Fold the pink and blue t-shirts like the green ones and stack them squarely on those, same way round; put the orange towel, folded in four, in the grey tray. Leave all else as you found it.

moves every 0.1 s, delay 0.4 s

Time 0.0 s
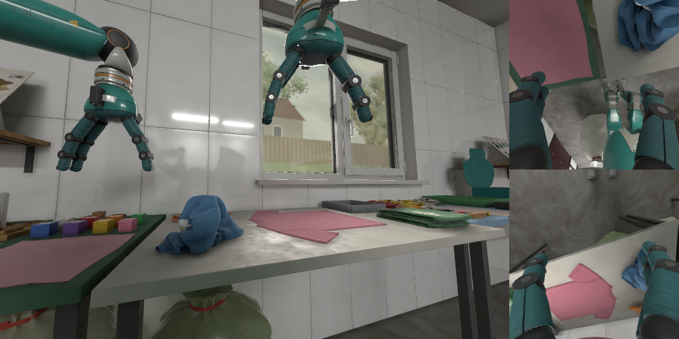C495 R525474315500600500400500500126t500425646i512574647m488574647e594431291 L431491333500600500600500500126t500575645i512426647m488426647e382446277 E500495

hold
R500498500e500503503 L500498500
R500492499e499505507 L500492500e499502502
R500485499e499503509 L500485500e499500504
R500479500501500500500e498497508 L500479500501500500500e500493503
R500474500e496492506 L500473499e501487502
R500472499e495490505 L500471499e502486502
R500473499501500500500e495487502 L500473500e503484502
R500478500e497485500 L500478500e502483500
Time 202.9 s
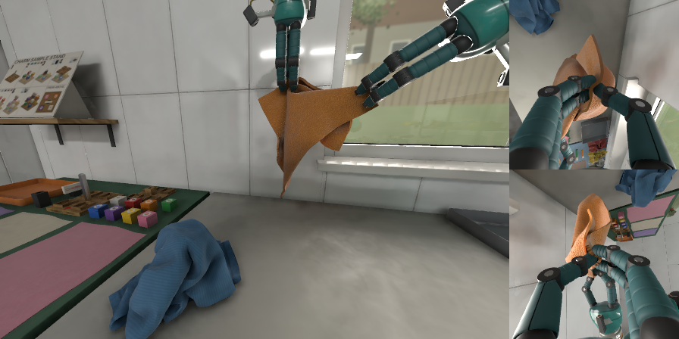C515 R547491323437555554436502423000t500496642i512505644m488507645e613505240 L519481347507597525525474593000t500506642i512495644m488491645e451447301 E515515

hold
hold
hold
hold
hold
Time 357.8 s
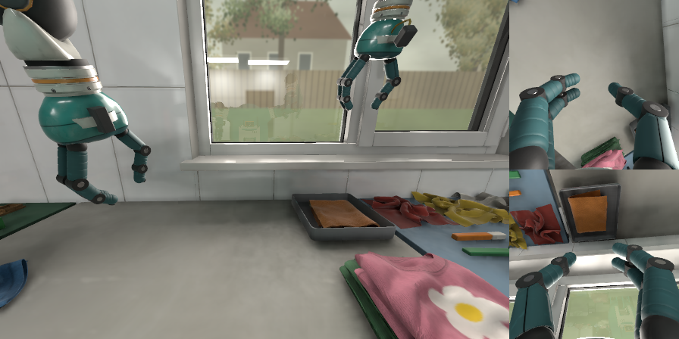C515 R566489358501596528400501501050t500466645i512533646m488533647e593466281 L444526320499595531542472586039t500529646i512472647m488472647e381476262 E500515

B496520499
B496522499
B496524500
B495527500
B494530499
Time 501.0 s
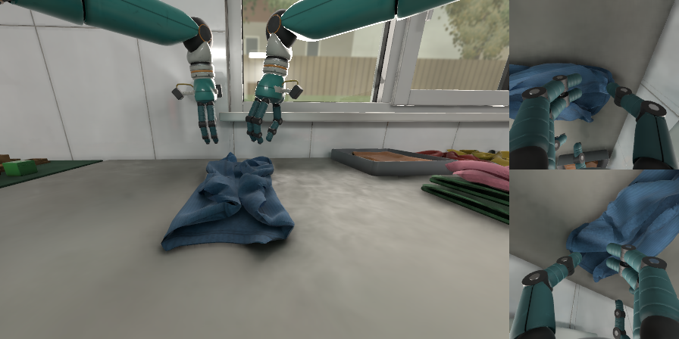C515 R509510369485598511440500420035t500474645i512525647m488525647e569455308 L473510377507599514492487599034t500526645i512475647m488475647e425456307 E500515

R499507505500483498500 L507505501497502499500
R499506504500483498500t500499500i500501500m500501500 L506506501497502498500i500499500m500499500
R498505503500483499500 L506506501497502498500
R498505504500484499500 L506505501497502499500
R499505504500485498500 L507504501497502499500
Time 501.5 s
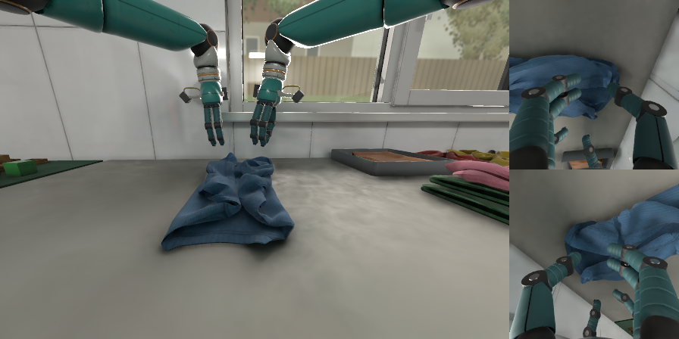C515 R509512371486599507466502406036t500473645i512526647m488526647e563457309 L476512377509599508496492600036t500527645i512474647m488474647e431458309 E500515

R499505503500487498500 L506504501498502499500t500501500
R499503502500491499500 L503503501499501499500
R499502502500494500500 L502501500
L501500500
L500500500500501500500
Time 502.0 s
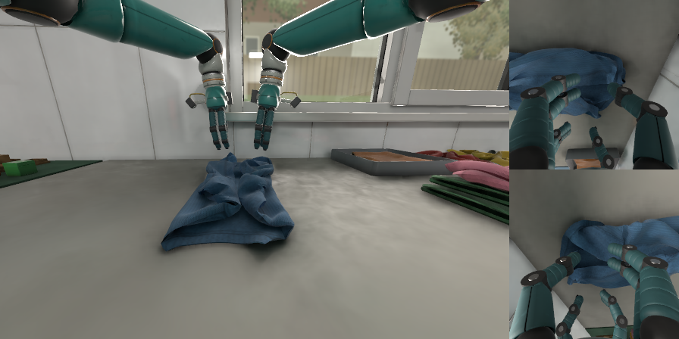C515 R508515373488599502496502400037t500472645i512527647m488527647e557460309 L480515377512599502500498600037t500528645i512473647m488473647e438461310 E500515

hold
hold
R500502500 L500502500
R500504500 L500504501
R499508501 L500508501
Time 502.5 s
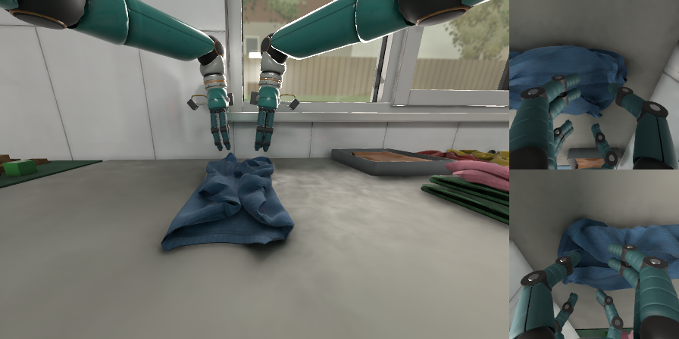C515 R508515373487599502500502400037t500472645i512527647m488527647e555460309 L480515377512599502500498600038t500528645i512473647m488473647e438461310 E500515

R498511501 L500511500499500500500
R497514501 L500513500
R497516501499500500500 L499515500
R498517501 L499516500
R498516501 L500516501
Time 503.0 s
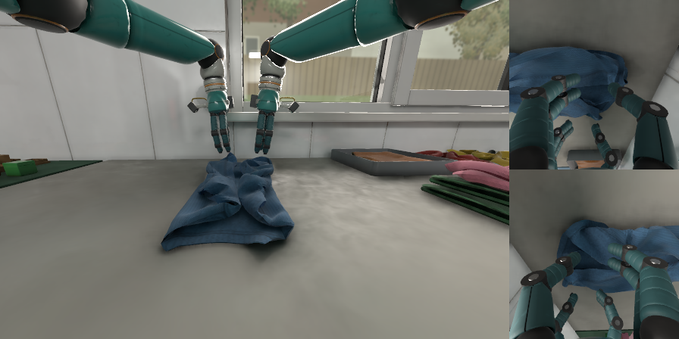C515 R507519374487599502500502400037t500472645i512527647m488527647e555462310 L480519377512599501500499600038t500528645i512473647m488473647e439463310 E500515

R499515500e498504501 L501515500
R500513500 L500513500
R500509501 L499509500
R500506500 L500506500
hold
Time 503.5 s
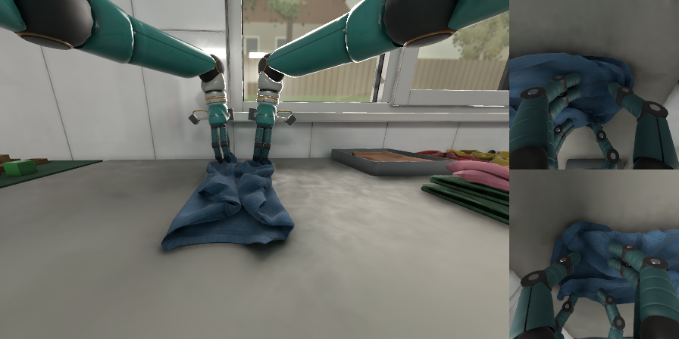C515 R506527374488599501500501400037t500472645i512527647m488527647e552467310 L480526378512599501500499600038t500528645i512473647m488473647e439468310 E500515

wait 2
Rt500502499i500499500m500498499 Lt500498500i500502500m500502500
R500503500t500506499i500497500m500495499 Lt500494499i500504499m500505499
Rt500508498i500495499m500494499 L500502500t500491498i500507499m500507499
Ri500495499m500495499
Rt500510497i500491498m500492498 Lt500491497i500508498m500508498
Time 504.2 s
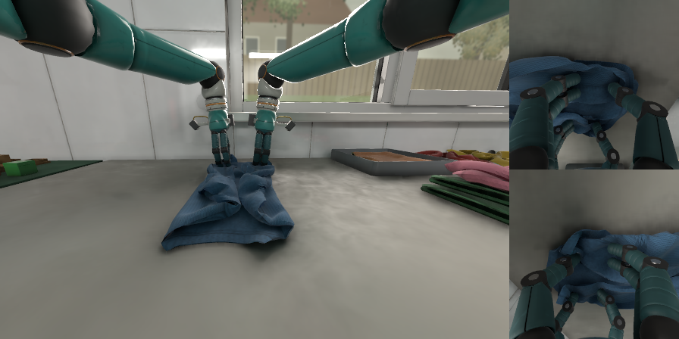C515 R506529374487599501500501400037t500472645i512526646m488527647e552467310 L480528378512599501500499600038t500528645i512473647m488473647e439469310 E500515

R501502500m500493498 L500502500t500494499i500506499m500506499
R501501499t500512496i500489498m500489497 L500501499t500492498i500507498m500508498
R500501499 Lt500495499i500505499
R500501499t500509497i500492498m500491498 L499501499t500492497i500507498m500507498
Rt500505500i500495500m500495500 Lt500495498i500506499m500505499
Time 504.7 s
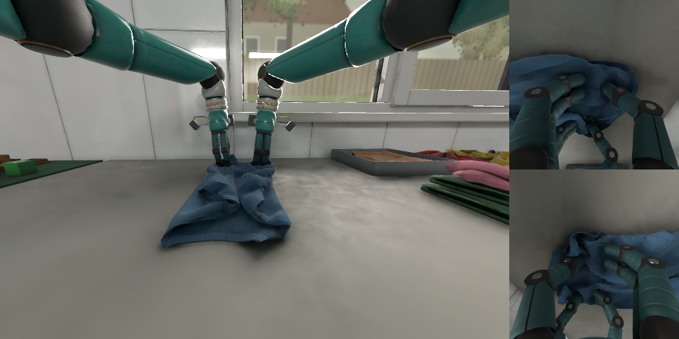C515 R506529374488599501500501400016t500485642i512518644m488517644e552468310 L480529377512599501500499600016t500516643i512483645m488483645e439469310 E500515

R500500499t500501502i500499501m500498501 L500500499t500498500i500503500m500503500
Rt500498502i500501502m500500501 Lt500502502i500500501m500500501
Rt500498502m500500501 Lt500500501i500501501m500501501
Rt500497502i500502502
R500501499t500497502m500500501 L500500499t500495499i500504499m500503499
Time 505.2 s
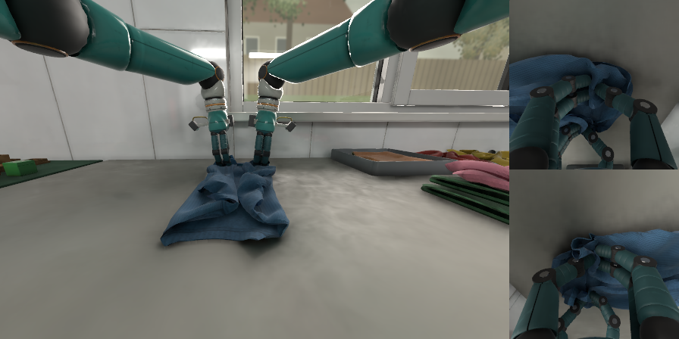C515 R506529373488599501500501400000t500493641i512509643m488510644e554467310 L480529377512599501500499600003t500510641i512489644m488490644e437469310 E500515

Rt500496502i500503502m500502501 Lt500496499i500504499m500503499
R500501499t500500502i500500502m500498501 L500501499t500490496i500509497m500508497e500495501
R500501499 L500501499t500482491i500515494m500514494e499496500
R500501499t500502501i500499502m500497501 L500500499i500515494m500515494
R500502499t500504500i500498501m500496500 Lt500482491
Rt500504500i500497501m500495500 Lt500482490i500515493
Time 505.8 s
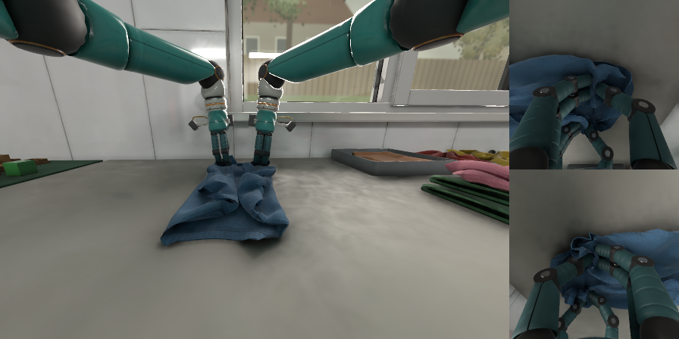C515 R506529373488599501500501400004t500489644i512509645m488511646e554467310 L480529376512599501500499600001t500509642i512491644m488491644e437468310 E500515

Rt500505500i500497501m500494500 Lm500515493
Rt500501500i500496501m500494500 Lt500481490
Rt500500499i500495500m500492499
Ri500494500
Rt500513495i500493497m500490495 Li500516493
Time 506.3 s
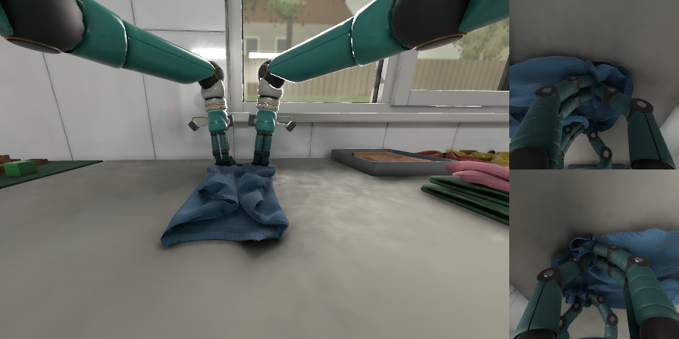C515 R506529372488599501500501400000t500491646i512507646m488508647e555467310 L480529376512599501500499600000t500508643i512492644m488492645e436468310 E500515

Rt500523489i500487492m500484491 Lt500481489m500516493
Rt500530483i500481488m500479487 L501501501
hold
Lm500516492
Rt500527484
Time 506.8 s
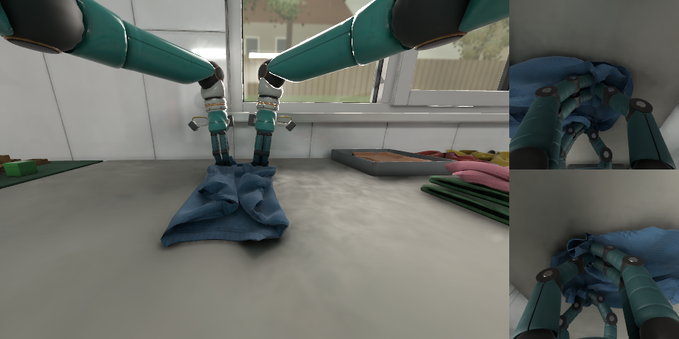C515 R506529372488599501500501400000t500490646i512504647m488503647e555467310 L480529376512599501500499600000t500508643i512492645m488492645e436468310 E500515

hold
R500502500
R500500500 L500499500
R500497500 L500495500
R500493499 L500491500
R500489499501500500500 L500489499501499500500
R500487498502500500500 L500488498
R500487496 L500487497501500500500
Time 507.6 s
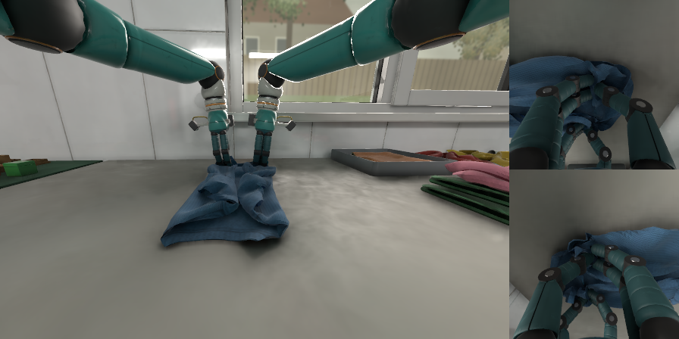C515 R506528372488599501500501400000t500492646i512504646m488503647e555467310 L480528376512599501500499600000t500507643i512493645m488493645e436468310 E500515

R501487496501500500500 L500487496501500500500
R500488496501500500500m500481489 L499488495502500500500
R500490496502500500500 L500491496
R500494497 L500493498501500500500
R500497499
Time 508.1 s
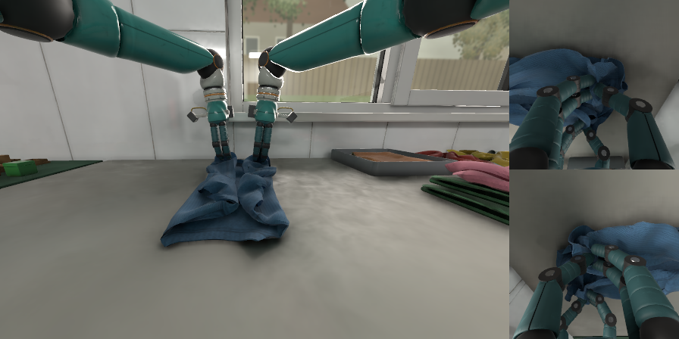C515 R506521371488599503500503400000t500492645i512504646m488502646e559463310 L480521374512599503500497600000t500507643i512493645m488493645e433464309 E500515

L500499500
R500500500
hold
hold
hold
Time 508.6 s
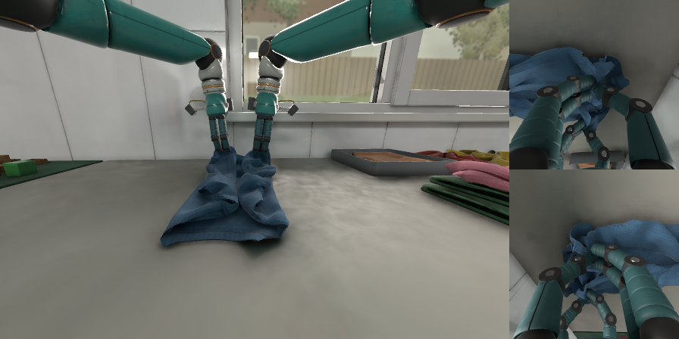C515 R506519370488599505500505400000t500492645i512504646m488502646e561461310 L480519374512599505500495600000t500507643i512493645m488493645e430462309 E500515

hold
R501501500
hold
hold
hold
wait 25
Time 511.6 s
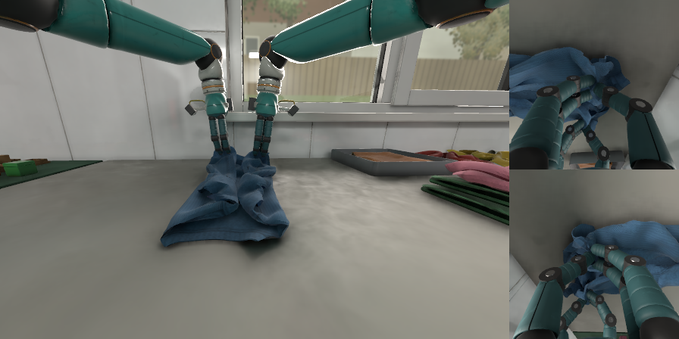C515 R506519370488599505500505400000t500493645i512504646m488503647e561461310 L480519374512599505500495600000t500507643i512493645m488493645e430462309 E500515

hold
hold
hold
hold
hold
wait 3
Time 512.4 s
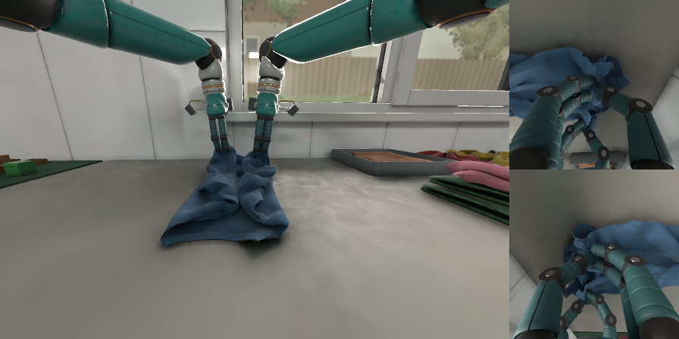C515 R506519370488599505500505400000t500493645i512504646m488503647e561461310 L480519374512599505500495600000t500507643i512493645m488493645e430462309 E500515

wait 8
R500497499 L500497498
R500494497501500500500 L500494496501500500500
R501489494 L500490494t500481489
R501486491502500500500 L501487491502500500500
R500483488502500500500 L501484487502500500500
R500482485502500500500e514485497 L500482485502500500500
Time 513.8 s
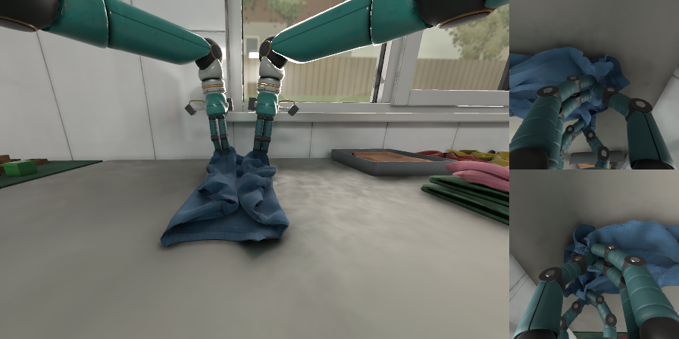C515 R507518369488599505500505400000t500493645i512504646m488503647e562460309 L480517373512599505500495600000t500507643i512493645m488493645e429462309 E500515

R501483483503500500500e516483496 L500483483503500500500e483485494
R501484482503500500500 L500484481503500500500
R501485482503500500500 L500485480503500500500
R500486482503500500500 L500487481503500500500
R500487481503500500500 L501487480503500500500i500514493
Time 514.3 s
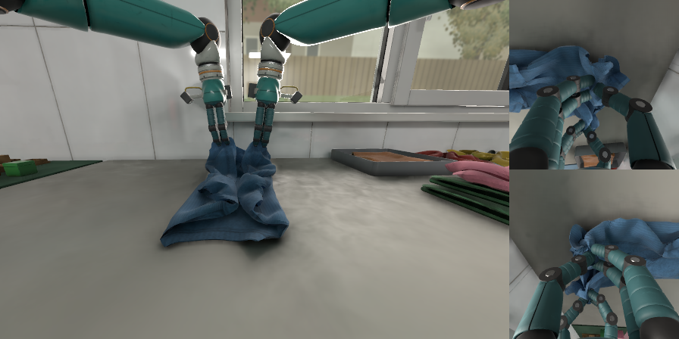C515 R507509362488599510500510401000t500493645i512504646m488503647e570453308 L480509366512599510500490599000t500507643i512493645m488493645e421456306 E500515

R501489480503500500500 L501489478503500500500
R501490479503499500500 L501490477503500500500
R501491478503499500500 L500491478503501500500
R501493478504500500500 L500493477503501500500
R501494478504500500500e511489493 L501494476504500499500e487491491
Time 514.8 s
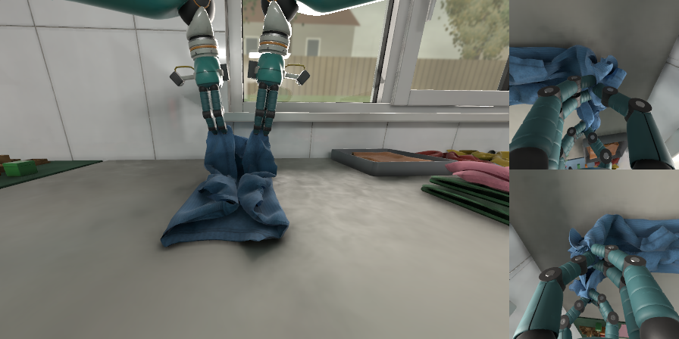C515 R507503353488598516500516401000t500493645i512504646m488503647e578448305 L480502356512598516500484599000t500506642i512494644m488493645e412451302 E500515

R500495477504500500500 L501495476504500499500
R501496477504500500500 L500497476504500500500
R501499477503500500500 L501499476504500500500
R501501477503500500500 L501500476503500500500
R501502477504500500500 L501502476503500500500
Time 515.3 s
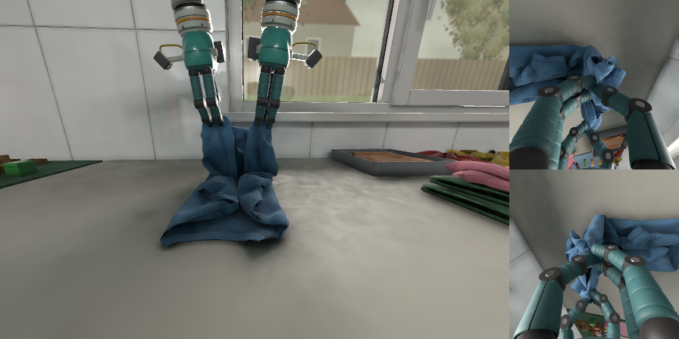C515 R507498340487596524500524403000t500493645i512504646m488503647e585443302 L481498342513596524500476597000t500506642i512494644m488493645e405447298 E500515

R501503478504500500500 L501504476504500500500
R501506478503500500500 L501506476504500500500
R501508478503500500500 L500508477503500500500
R500511479503500499500e500497499 L500511478503500500500e497498498
R500513481503500499500 L501513479503500500500
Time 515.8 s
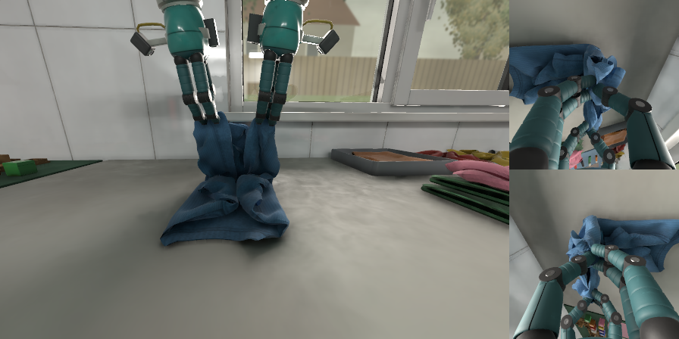C515 R508498328487594531500532405000t500493645i512504646m488503647e588441299 L481498329513594531500468595000t500506642i512494644m488493645e400446295 E500515

R500515483503500500500 L501515481503500500500
R501518484503500500500 L500518483502500500500
R501520487502500500500 L500520487502500500500
R500521490501500500500 L500521489
R500520493501500500500 L501520492501500500500
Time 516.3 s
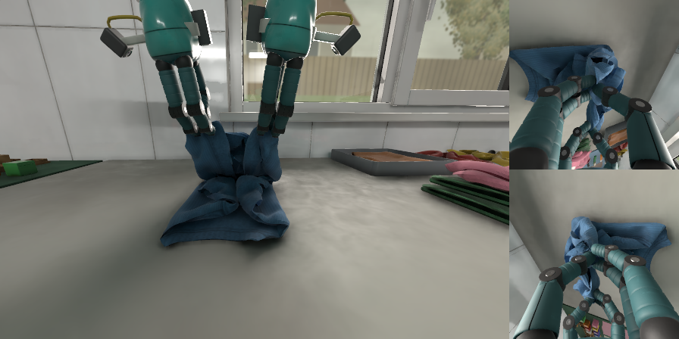C515 R508503318488592537500537407000t500493645i512504646m488503647e588441300 L481503319513592537500463593000t500506642i512494644m488493645e399446294 E500515

R500518496 L500518496
R500512498 L500513498
R500508499 L500508499
hold
L500501500
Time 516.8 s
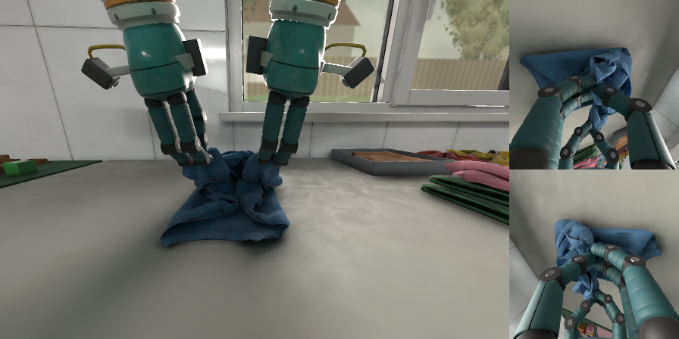C515 R508515313488591540500540408000t500493645i512504646m488503647e586446302 L481515313513591540499460592000t500506642i512494644m488493645e400452296 E500515

hold
hold
hold
R500500500501500500500
L500499500
hold
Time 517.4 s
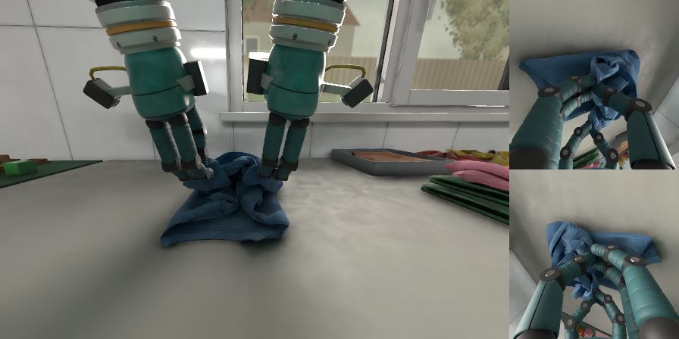C515 R508517312488591540500540408000t500493645i512504646m488503647e586448303 L481517312513591540499460592000t500506642i512494644m488493645e400453296 E500515

hold
hold
R500501499498500500500 L500499498499500500500
R500502496496500500500t500525485i500481489 L500499494497500500500t500482490
R500502492494500500500t500517490i500487493m500488493 L500501490494500500500t500488494i500509496m500511495
R500502488493500500500t500506496i500497497m500498497 L500502487493500500500t500501500i500498500m500500499
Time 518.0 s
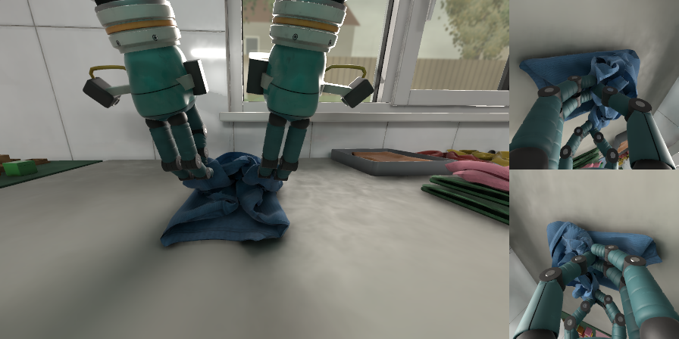C515 R508517312488591540500541409000t500493645i512504646m488503647e586448303 L481517312513591540500460592000t500506642i512494644m488493645e400453296 E500515

R500501489491500500500t500490500i500511500m500513500 L500501489491500500500t500511503i500490502m500491502
R500499492489500500500t500495501i500505500m500507500e504497498 L500499493489500500500i500490502
R500498495487500500500t500487502i500514501m500514501 L500498496487500500500t500514503i500488502m500488502
R500498496487500500500t500494501i500506501m500506501 L500498496487500500500t500506501i500494501m500494501
R500496496486500500500t500491500i500509500m500509500 L500497495486500500500t500505500i500494500m500494500e499497499
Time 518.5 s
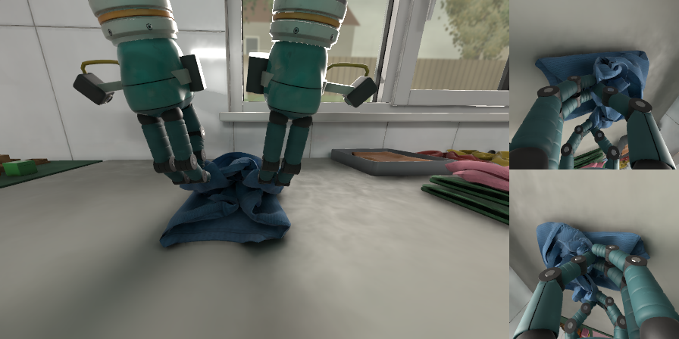C515 R508518307488595528500528404002t500490644i512509646m488509646e587448303 L481517307513595528500472596006t500512644i512489645m488489646e400453296 E500515

R500493496486500500500t500497500i500503500m500503500 L500494495486500500500t500503500
R500489496487500500500t500495500i500505500m500505500 L500489497487500500500t500503500i500497500m500497500
R500486498488500500500i500504500 L500485499488500500500i500497500m500498500
R500483503489500500500m500503500 L500482502489500500500i500498500
R500481508489500500500 L500481507489500500500t500501500
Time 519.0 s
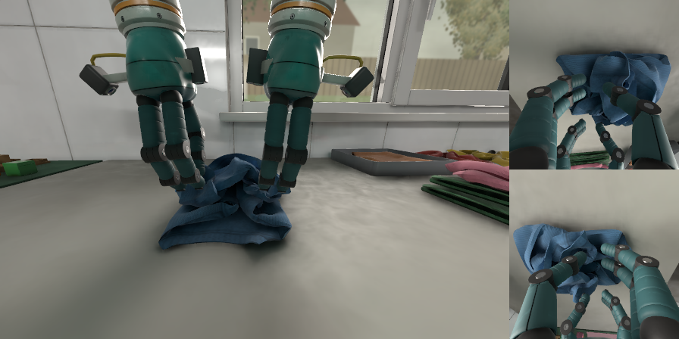C515 R508516304488599503500503400024t500479646i512519647m488520647e589448302 L481515304512599503500497600026t500522646i512479646m488479647e399452296 E500515

R500481514489499500500 L500482514489501500500
R500484520490499500500 L500485520490501500500
R499489526492500500500e489500504 L500489526492500500500
R499493529493500499500 L500492529493500500500
R499495531495500499500 L499495531494500501500e515501508
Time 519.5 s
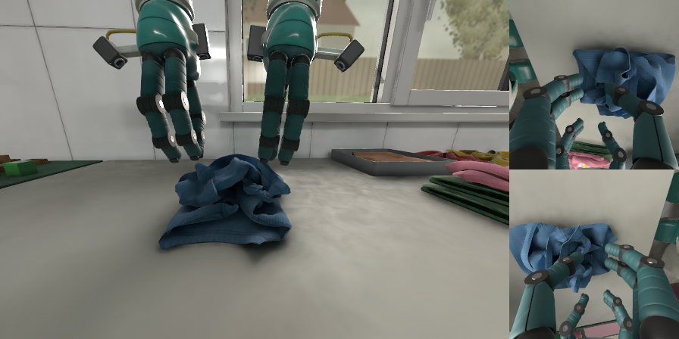C515 R508507307487598484500484401030t500476646i512523647m488523647e588449302 L481506306513598484500516599030t500524646i512477646m488477647e401451297 E500515

R499498531496500500500 L499498530496500501500e516500508
R500500527497500500500 L500500526497500500500e514501507
R500500522498500500500 L500501522498499500500e512502506
R500501515 L500501515e508503504
R500502509 L500501509500500500500
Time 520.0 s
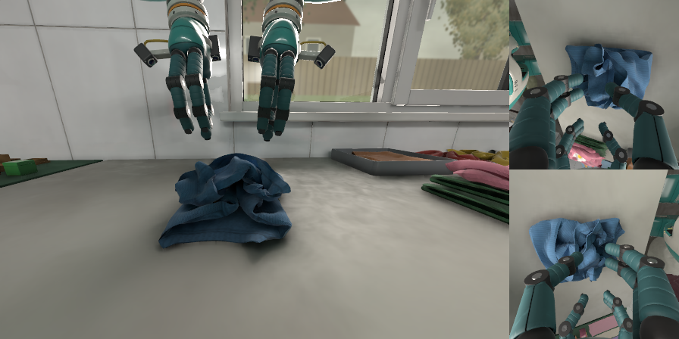C515 R508502323488595471500470404030t500476646i512523647m488523647e581450305 L481501323512595471500530596030t500524646i512477646m488477647e409451301 E500515

R500501504 L500500505
hold
hold
R499500499 L499500500501500500500
R497501498502500500500t500498500i500501500m500501500 L497500501502500500500t500501500i500499500m500499500
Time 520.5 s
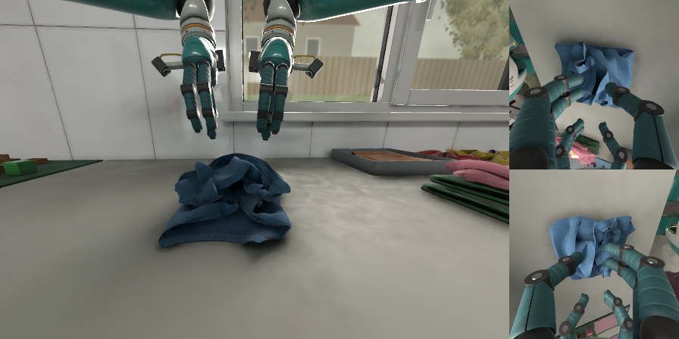C515 R508503329488594469500469405030t500476646i512523647m488523647e577452306 L481502329513594469500531595030t500524646i512477646m488477647e413453303 E500515

R493501497504500499500 L493500501503500500500
R491501495505500499500t500498500i500502500m500503500 L490500501504500500500t500502500i500499500m500498500
R488502494507500498500i500502500 L488500502505500500500i500499500
R487503494508500498500t500498500i500502500 L486501503506500500500t500502500i500498500m500498500
R488505494508499498500i500502500 L487501503506500500500
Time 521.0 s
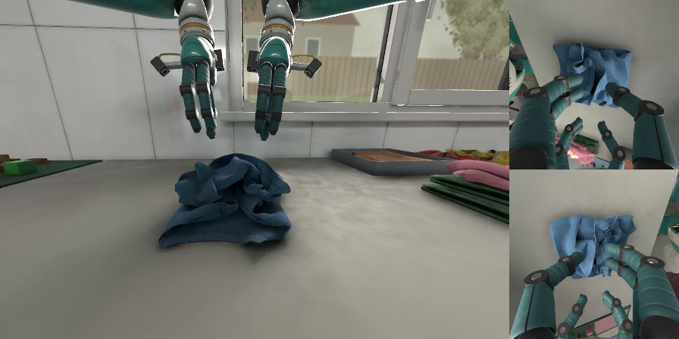C515 R506503328489596473500473404032t500475646i512524647m488524647e576451306 L479502329512595472500528596031t500525646i512476646m488477647e411453302 E500515

R489507494508499498500t500498500i500502500m500502500 L488502503506500500500t500502500i500497500m500498500
R490509495508500498500 L490502503506500500500i500498500m500498500
R492511496508500498500e494495500 L490503503507500500500t500502500i500498500m500497500
R494514498506500499500 L492503503506500500500m500498500
R496515498503500499500 L494503502505500500500t500502500i500498500m500498500
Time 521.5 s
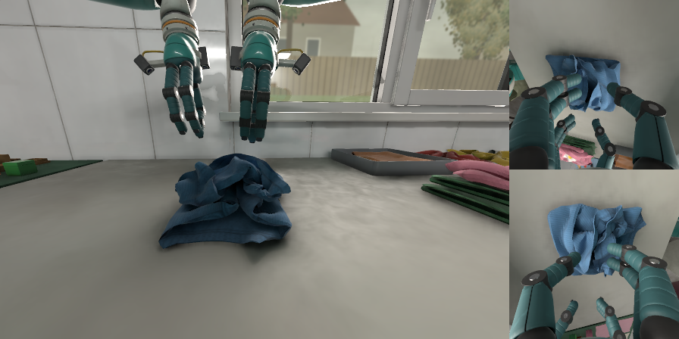C515 R500506326492599486500486401037t500472646i512526647m488526647e573449306 L473502331513598482500518598036t500527646i512474646m488474647e404452299 E500515

R499516499 L496503502504500500500i500499500
R500514500 L497502501503500500500
R500510500 L498502501502500500500
R500506500 L499501501502500500500
R500503500
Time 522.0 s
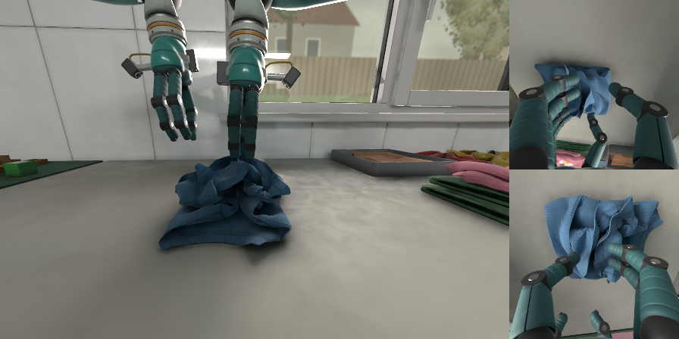C515 R497514325495600495500495400039t500472646i512527647m488527647e571450307 L469505332513599493500507600041t500530646i512472647m488471647e399452296 E500515

hold
hold
Rt500501500i500499500m500499500
R500500501t500505499i500496499m500496499
Rt500509497i500493498m500493498
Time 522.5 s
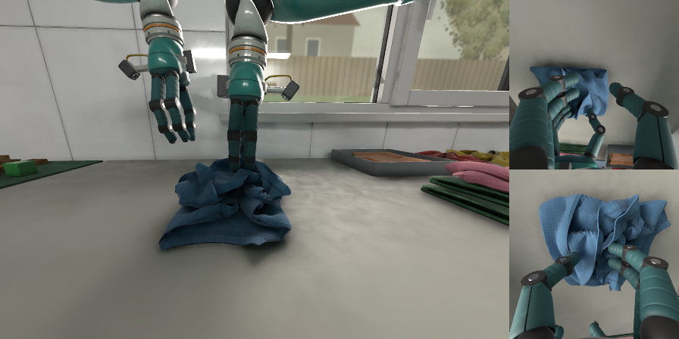C515 R497517325495600495500495400039t500472646i512527647m488527647e571452307 L469505333513599495500505600042t500530646i512472647m488471647e398452295 E500515

Rt500510497i500492498m500492498
Rt500509498i500493499m500493499
Rt500508498i500493499m500493499
Rt500509498i500492499m500492499
Rt500507498i500493498m500493498
Rt500506499i500494499m500494499
R500501500
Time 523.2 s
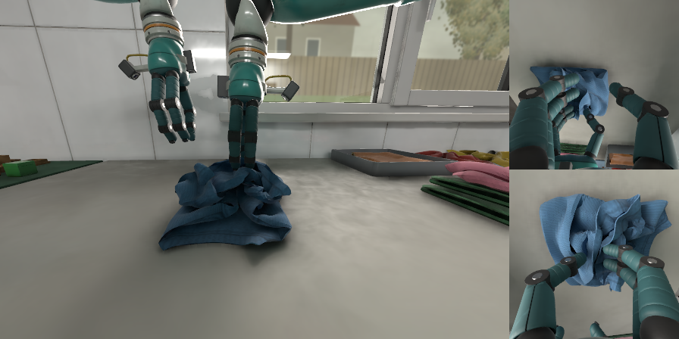C515 R497517325495600495500495400018t500483643i512518645m488519645e571452307 L469505333513599495500505600042t500530646i512472647m488471647e398452295 E500515

Rt500503500i500497500m500496500
Rt500505499i500495499m500495499
Rt500507497i500493498m500493498
R500501500t500514493i500487495m500488495
Rt500515493i500487495m500487495
